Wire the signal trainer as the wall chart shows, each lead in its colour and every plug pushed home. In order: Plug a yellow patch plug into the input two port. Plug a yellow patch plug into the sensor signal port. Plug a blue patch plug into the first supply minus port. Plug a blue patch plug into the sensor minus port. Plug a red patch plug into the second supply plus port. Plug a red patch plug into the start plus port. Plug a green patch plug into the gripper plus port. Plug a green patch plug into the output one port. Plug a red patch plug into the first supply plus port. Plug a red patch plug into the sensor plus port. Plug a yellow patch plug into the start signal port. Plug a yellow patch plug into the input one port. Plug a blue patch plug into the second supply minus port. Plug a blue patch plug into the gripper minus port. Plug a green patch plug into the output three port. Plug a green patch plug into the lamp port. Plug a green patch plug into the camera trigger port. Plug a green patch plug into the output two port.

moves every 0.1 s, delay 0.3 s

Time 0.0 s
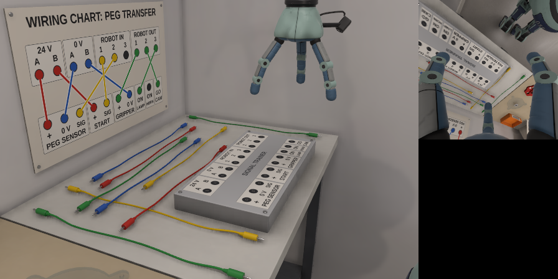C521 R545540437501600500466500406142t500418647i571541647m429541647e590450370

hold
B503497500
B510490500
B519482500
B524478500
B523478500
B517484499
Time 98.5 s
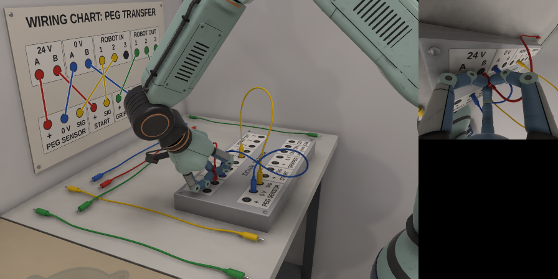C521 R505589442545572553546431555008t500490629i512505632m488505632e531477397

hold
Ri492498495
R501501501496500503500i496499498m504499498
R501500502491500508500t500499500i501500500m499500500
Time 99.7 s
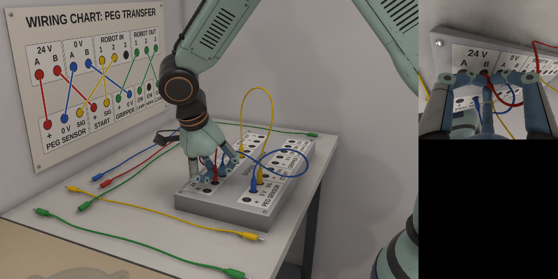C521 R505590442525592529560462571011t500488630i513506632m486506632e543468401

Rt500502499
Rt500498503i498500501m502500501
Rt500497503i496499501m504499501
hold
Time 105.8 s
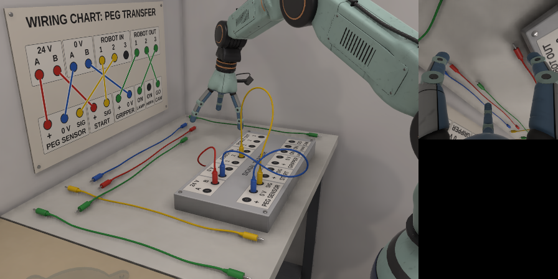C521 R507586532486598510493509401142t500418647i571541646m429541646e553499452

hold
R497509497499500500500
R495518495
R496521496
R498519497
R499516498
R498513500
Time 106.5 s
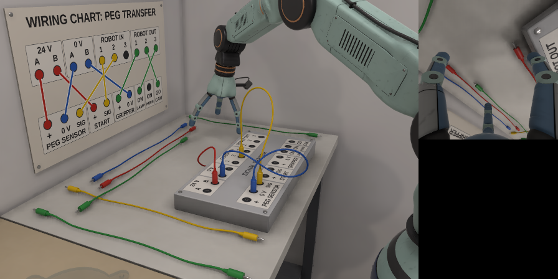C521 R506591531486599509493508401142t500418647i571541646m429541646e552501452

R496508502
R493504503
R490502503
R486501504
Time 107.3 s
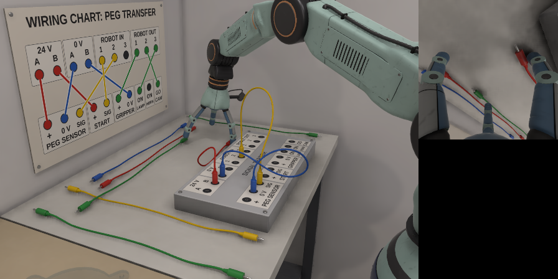C521 R500598532486599509493508401142t500418647i571541646m429541646e548511455

R489500503
R492500502
R498495500
R502490499
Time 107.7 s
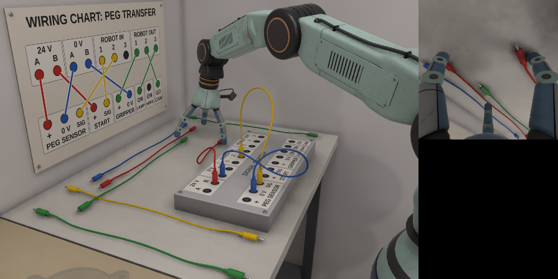C521 R493598534486599509493508401142t500418647i571541646m429541646e546518456

R503486500
R503485500
R502489501
R501495500
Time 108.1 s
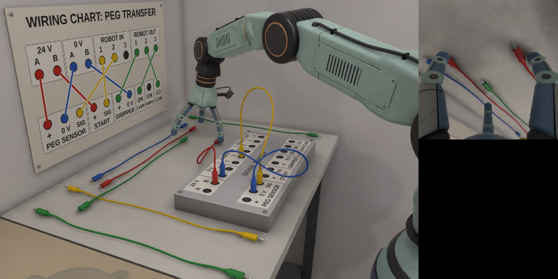C521 R493596534486599509493508401142t500418647i571541646m429541646e546517456

R500498500
hold
hold
hold
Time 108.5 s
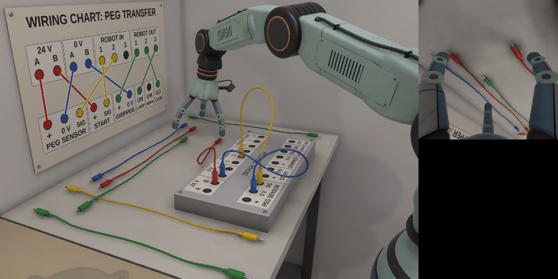C521 R493591534486599509493508401142t500418647i571541646m429541646e546514455

hold
R506494497t500512499i489494500m511494500
R512489494501502498500
R518492490506511490500t500510499i490494500m510494500
R521499486511520482500t500507500i490494500m510495500
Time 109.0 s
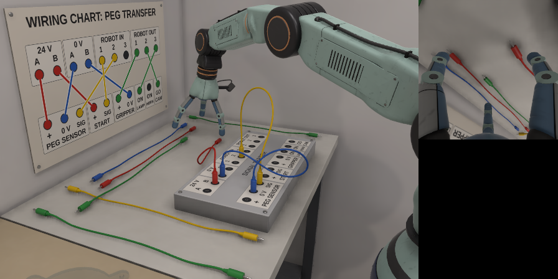C521 R494590534486599509493508401142t500421647i568540647m431539647e547512455

R522505485517522481500t500506500i490494500m511494500
R522510486523520483500t500506500i490494500m510494500
R517516489526513489500t500506500i490494500m510494500
R510521492524507495500t500507500i490494500m510494500
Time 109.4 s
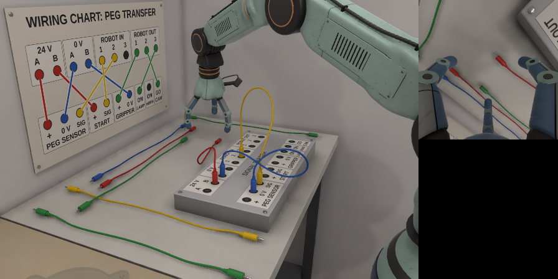C521 R504589529510596526473527408111t500434647i554531647m446531647e544499446

R504520495514502498500t500508500i490494500m510494500
R501516498505500499500t500509500i490494496m510494496
R500510499t500509500i490494492m510494492
R500504500t500509500i489494488m512493487
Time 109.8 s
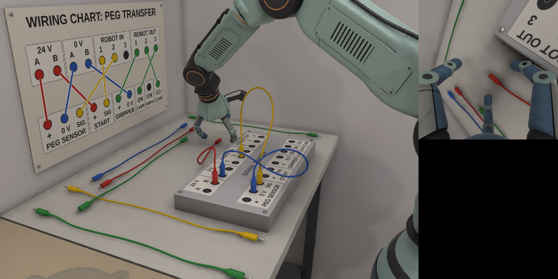C521 R510596526523582552466557425088t500442647i542524647m458524647e540495439

R500501500t500510499i490494490m510494490
Rt500512493i490495494m510495494
Rt500512490i491495497m509495498
Rt500512488i494497499m506497499
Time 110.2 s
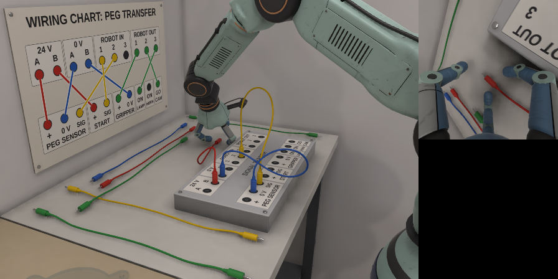C521 R510599526523582553467557425058t500453646i529516635m472516635e539496439

Rt500511492i495497499m505497499
Rt500508496i495497500m504497500
Rt500506499
Rt500505500
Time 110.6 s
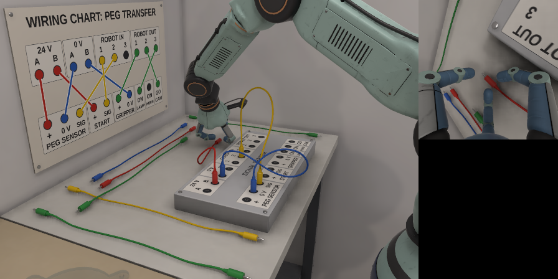C521 R510599526523582553467557425037t500468635i521512633m479512633e539496439

Rt500505500
R499501500t500504499i498499499m502499499
R495503501t500504500i500500499m501500500
R491506502500499500500t500502499i497498498m504498498
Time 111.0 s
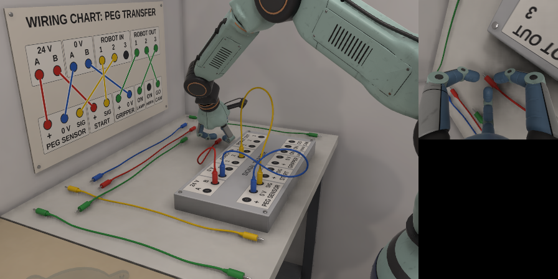C521 R510599526523582553467557425026t500476633i517510633m483509633e539496439

R493509502t500502500i501500500m500501500
R498512501
R500510500
R500507500
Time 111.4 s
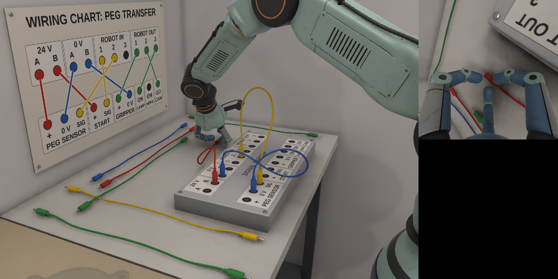C521 R507601527523582553467557425020t500480632i515509632m485508632e538498439

hold
Rt500505500i496499501m503499501
Ri496500501
Rt500505500i496500501m504499501
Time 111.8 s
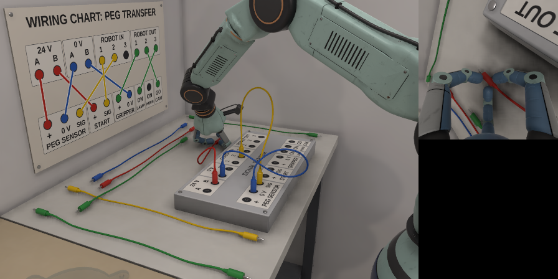C521 R507604527523582553467557425020t500481633i516507632m485508632e537501440

Rt500504500i495499500m505499500
Rt500499500i499501500m501501500
Rt500502498i495499497m504499497
hold
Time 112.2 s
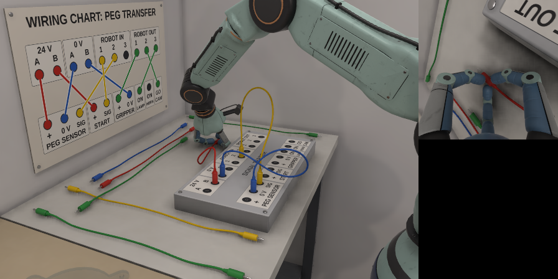C521 R507604527523582553467557425013t500486633i514506632m487506633e537501440

R501499501t500504498m504499497
R501494500i494499497m505499497
R499487497m506498497
R498481494i492498496m507497496
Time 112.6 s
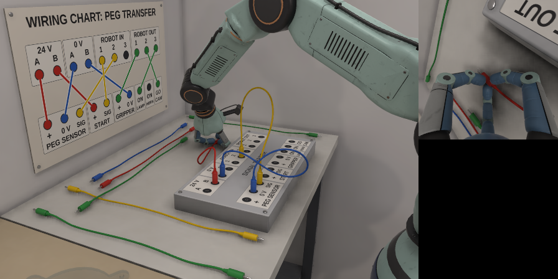C521 R507604527523582553467557425010t500487631i513505632m488505632e537501440

R497477494t500502500i492497495m508497495
R497478495i491497494m509497494
R499486497t500502499i490497494m510498494
R500495499t500502499i490497493m511498493
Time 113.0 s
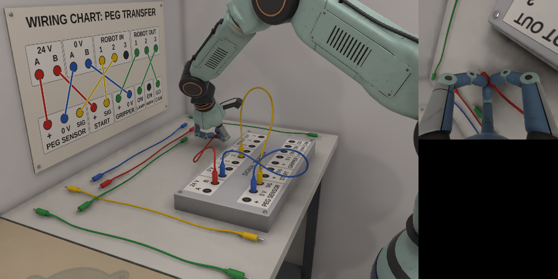C521 R507597525523582553467558425008t500489630i512505632m488505632e538497438

Rt500503498i489496492
Rm512497492
Rt500502499i488496492
hold
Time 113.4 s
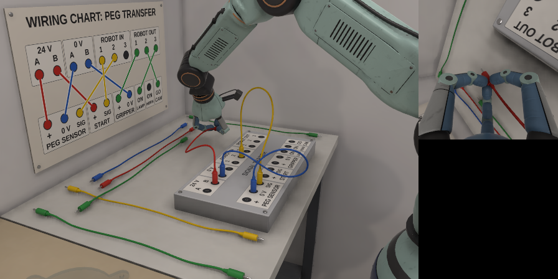C521 R506592524523582553467557425007t500490630i512505632m488504632e539493436

R500498500t500501500i489497493m511498493
R500489500498501500500i490498493m510499494
R500477500494503500500t500500501i491498494m510500495
R503463498488506501500t500499501m509500495
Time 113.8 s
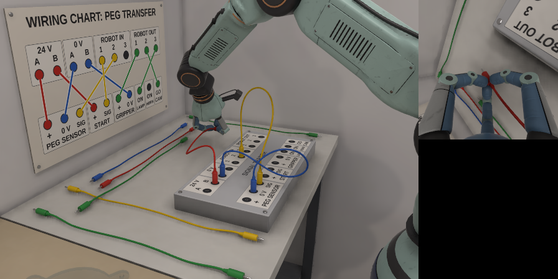C521 R506592524523582553467557425007t500490630i512505632m488504632e539493436

R506453493483509503500i491499494
R512450481480510505500t500499501m509500495
R519454470478510506500i492499495
R525461462477511508500
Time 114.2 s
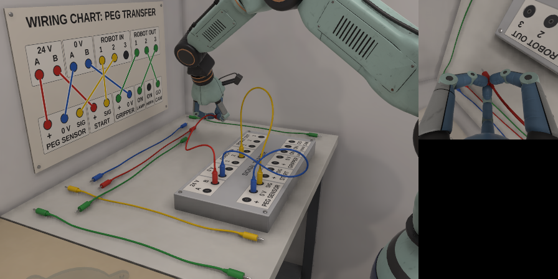C521 R507577522525590537459544420008t500490631i512505632m488505632e542490436

R529469457478511510500i495498497m506498496
R531473453479512512500t500502498
R532476452481512514500m505497496
R532477452483513515500
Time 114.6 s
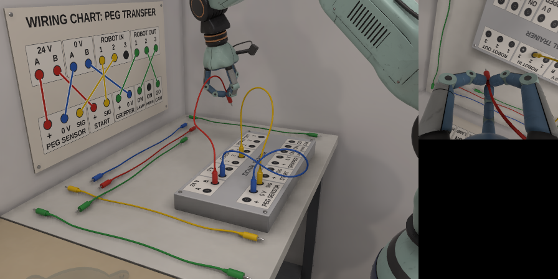C521 R518561505517599503443512419007t500488633i510506631m491507631e553478433

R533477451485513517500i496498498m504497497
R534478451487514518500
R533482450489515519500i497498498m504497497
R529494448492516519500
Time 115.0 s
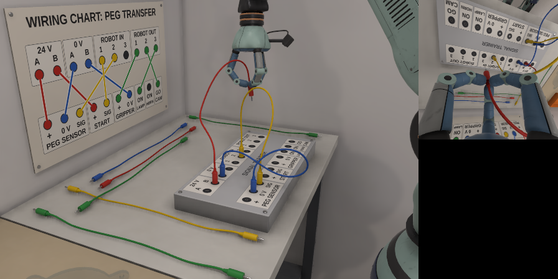C521 R529552486496598480431483430007t500487632i509505630m491507631e564467425

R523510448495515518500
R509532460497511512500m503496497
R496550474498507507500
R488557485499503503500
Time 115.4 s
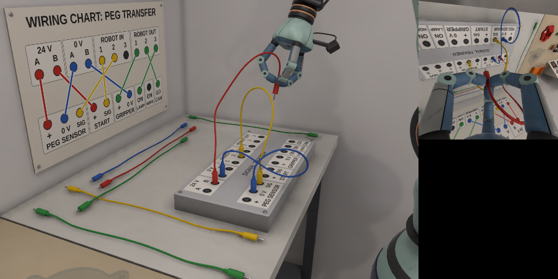C521 R542548461459587473427451452007t500487632i509505631m491506631e579453402

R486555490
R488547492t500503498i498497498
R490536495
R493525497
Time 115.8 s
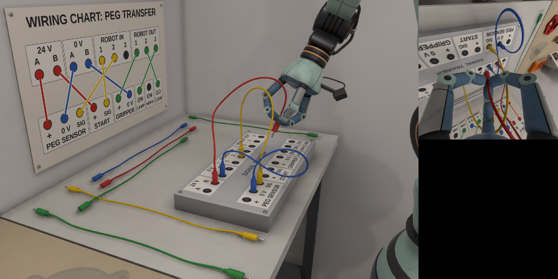C521 R539568453451583475428445458007t500487632i509505631m490506631e578454406

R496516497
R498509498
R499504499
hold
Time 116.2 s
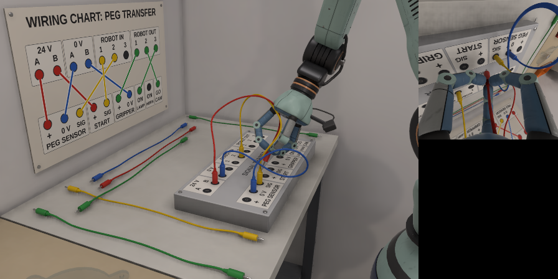C521 R535583451451584474428445458007t500487632i510504631m490505631e573460417

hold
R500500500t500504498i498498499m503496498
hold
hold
